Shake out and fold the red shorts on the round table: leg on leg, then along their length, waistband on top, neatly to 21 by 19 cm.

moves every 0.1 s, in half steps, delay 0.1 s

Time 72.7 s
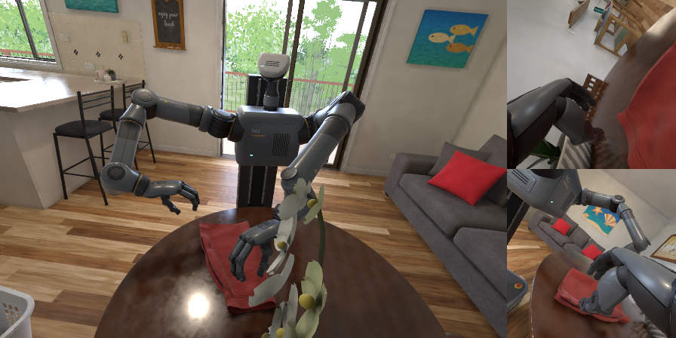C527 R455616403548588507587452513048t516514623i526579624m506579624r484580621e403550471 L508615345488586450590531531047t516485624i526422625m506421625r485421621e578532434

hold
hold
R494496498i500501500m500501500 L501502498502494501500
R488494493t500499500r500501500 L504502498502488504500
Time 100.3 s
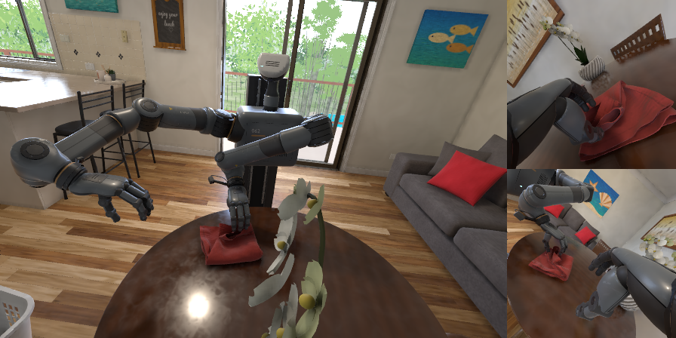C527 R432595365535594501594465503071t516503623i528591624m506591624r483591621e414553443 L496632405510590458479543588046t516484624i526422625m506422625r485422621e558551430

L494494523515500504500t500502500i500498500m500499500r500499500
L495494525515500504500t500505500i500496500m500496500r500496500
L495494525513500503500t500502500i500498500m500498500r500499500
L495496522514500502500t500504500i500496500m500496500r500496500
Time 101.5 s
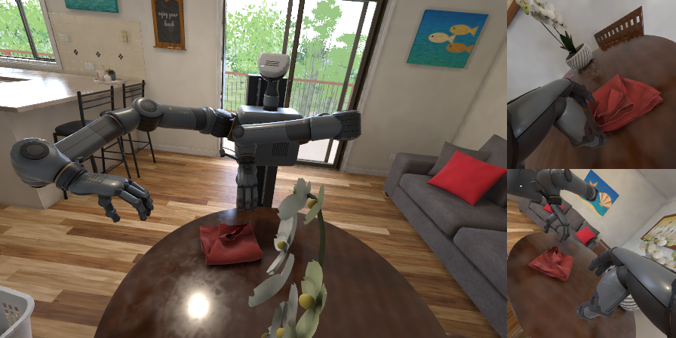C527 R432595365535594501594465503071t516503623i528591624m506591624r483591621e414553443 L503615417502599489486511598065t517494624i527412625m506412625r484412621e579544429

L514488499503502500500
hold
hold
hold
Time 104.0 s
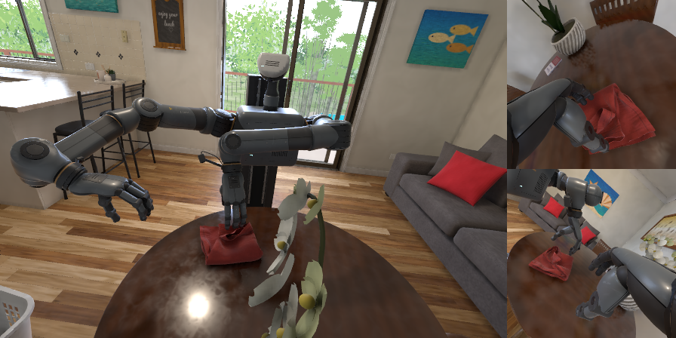C527 R432595365535594501594465503071t516503623i528591624m506591624r483591621e414553443 L490616397493598518467480592085t516504624i528403625m506403625r483403621e573553427

L507534480510490503500t500502500i500498500m500498500r500498500
L507540485509492505500
L506542490507494504500
L504538495503496503500
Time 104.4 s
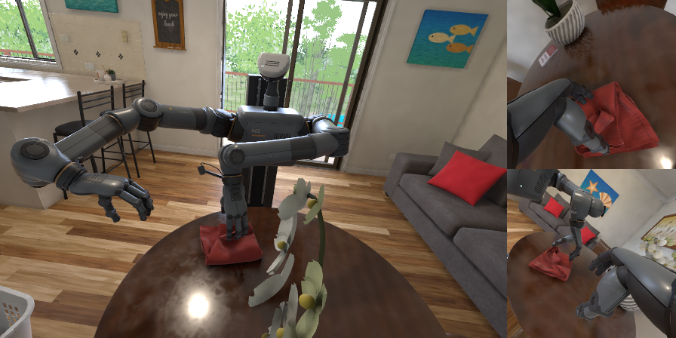C527 R432595365535594501594465503071t516503623i528591624m506591624r483591621e414553443 L491623394490597524462474589088t516506624i528401625m506401625r483401621e573557426

L500532503502498501500
L500526506
L498524506
L494516510
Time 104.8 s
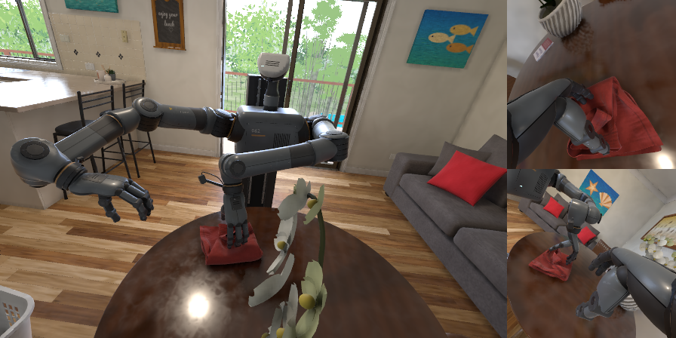C527 R432595365535594501594465503071t516503623i528591624m506591624r483591621e414553443 L491629394489596526461472588089t516506624i528401625m506401625r483401621e573561426

L493508515
L493502520
L492502522
L492500522
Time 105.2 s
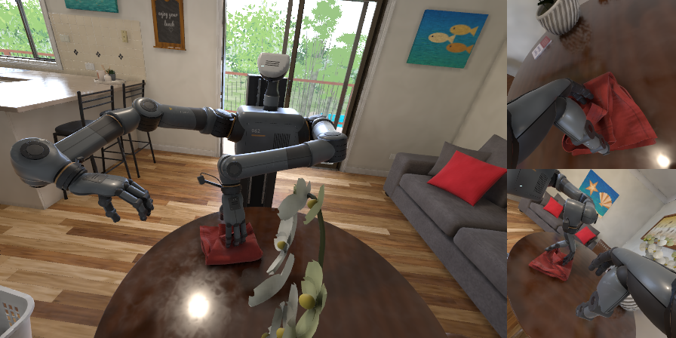C527 R432595365535594501594465503071t516503623i528591624m506591624r483591621e414553443 L490631398489596525461472588089t516506624i528401625m506401625r483401621e572562426

L490500521
L490500521
L491500524
L491500524
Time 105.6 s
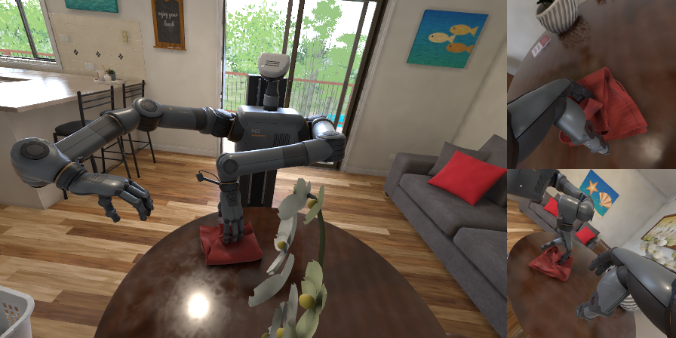C527 R432595365535594501594465503071t516503623i528591624m506591624r483591621e414553443 L488632402489596525461472588089t516506624i528401625m506401625r483401621e570562426

L490500521e494508500
L490502521
L492502522
L492502522
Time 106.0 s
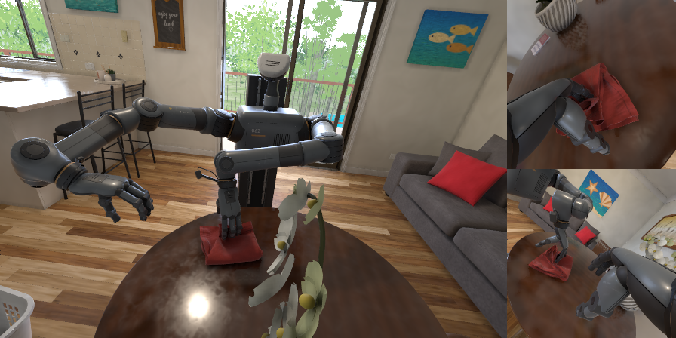C527 R432595365535594501594465503071t516503623i528591624m506591624r483591621e414553443 L486632407489596525461472588089t516506624i528401625m506401625r483401621e569563426

L490502521
L490502521
L490502521
L492502522
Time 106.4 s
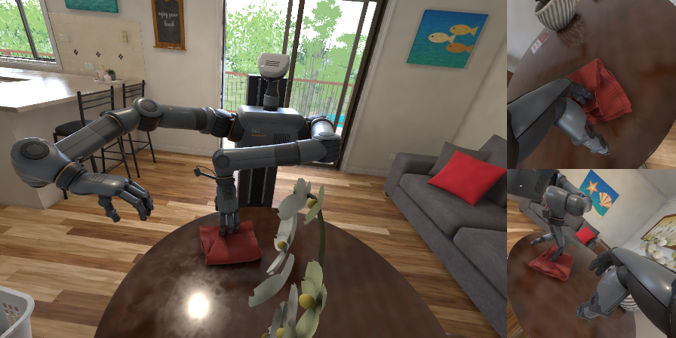C527 R432595365535594501594465503071t516503623i528591624m506591624r483591621e414553443 L484632411489596525461472588089t516506624i528401625m506401625r483401621e567563426

L493504520
L493504518
L493504515
L495504512
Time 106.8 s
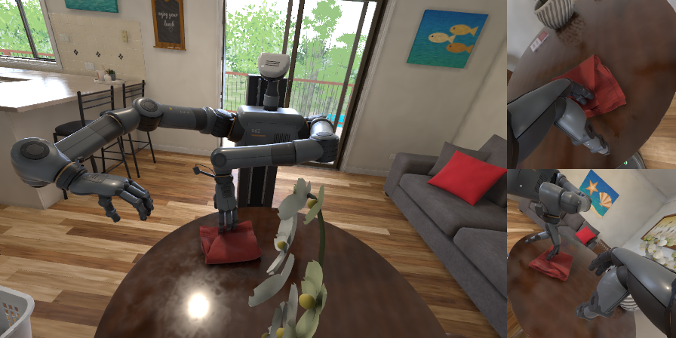C527 R432595365535594501594465503071t516503623i528591624m506591624r483591621e414553443 L482633415489596525461473588089t516506624i528401625m506401625r483401621e565563427

L496502507
hold
hold
Li500501500
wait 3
L499500502
hold
hold
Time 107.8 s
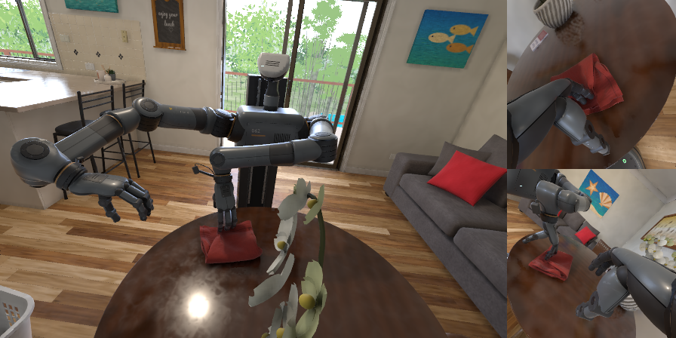C527 R432595365535594501594465503071t516503623i528591624m506591624r483591621e414553443 L481633417489596525461472588089t516506624i528401625m506401625r483401621e564563427

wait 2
L500484503
L499466504
L500456506
L505452504498502499500t501501500i500499500m500499500r500499500
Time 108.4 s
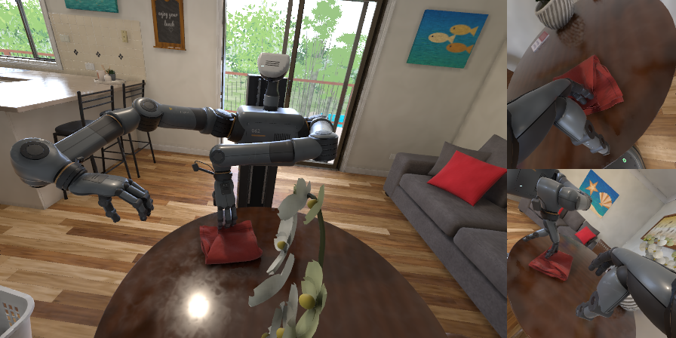C527 R432595365535594501594465503071t516503623i528591624m506591624r483591621e414553443 L481629417489596525461472588089t516506624i528401625m506401625r483401621e565560427

L513450500494504498500
L524446499494506498500t500501500i500498500m500498500r500498500
L540444502493506496500
L553444502493508496500t500501500i500498500m500498500r500498500
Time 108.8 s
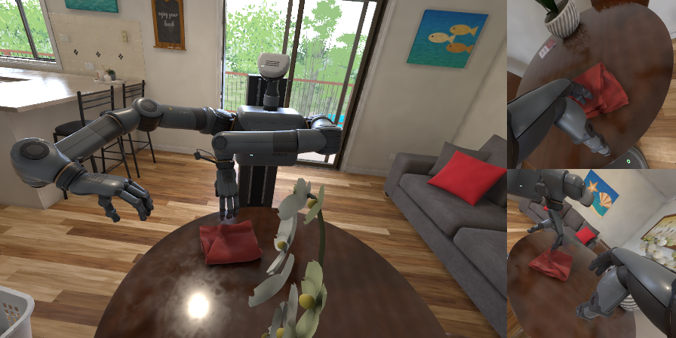C527 R432595365535594501594465503071t516503623i528591624m506591624r483591621e414553443 L484619417491597522463476590091t517507624i528400625m506400625r483400621e567555427

L560450500491508498500
L564454499491508498500t500502500i500499500m500498500r500498500
L565458497493510496500
L565462497493510496500t500502500i500499500m500498500
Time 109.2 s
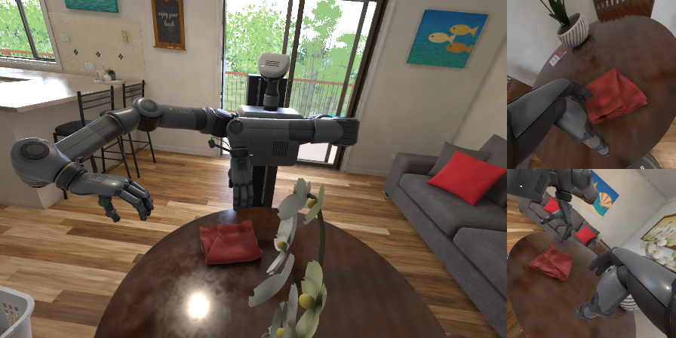C527 R432595365535594501594465503071t516503623i528591624m506591624r483591621e414553443 L496608417493598516468482593094t517508623i529398625m506398625r482398622e580548428

L566464496493510496500
L569464492493510496500t500502500i500499500m500498500r500498499
L572468492494508498500i500499500e576492522
L572472492494508498500
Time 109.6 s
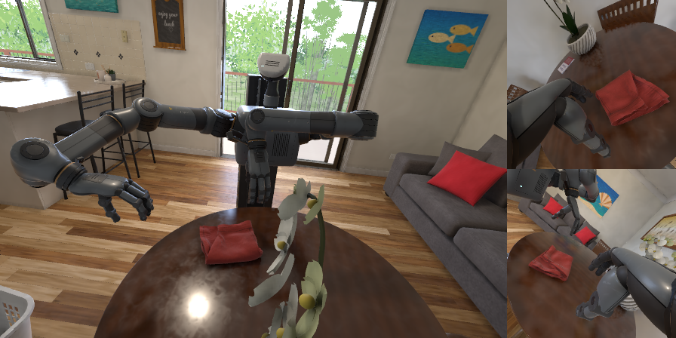C527 R432595365535594501594465503071t516503623i528591624m506591624r483591621e414553443 L511600416497599511475489596096t517510623i529397624m506396625r482397621e595543431

L572474492494508498500r500499500
L570478491494508498500t500501500i500498499m500499500r500499500
L567482491494508498500
L563486490494508498500i500497499m500498500r500499500
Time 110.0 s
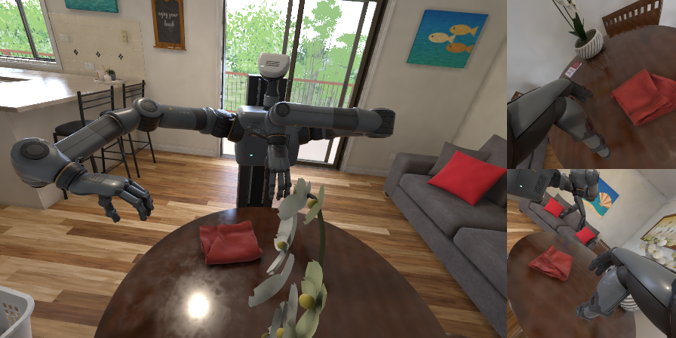C527 R432595365535594501594465503071t516503623i528591624m506591624r483591621e414553443 L528594414498600505482495598096t517511622i529398625m506395625r482395621e615542440

L560490490494506498500
L556494492496506499500t500501500r500499500
L550496493496506499500
L542498493
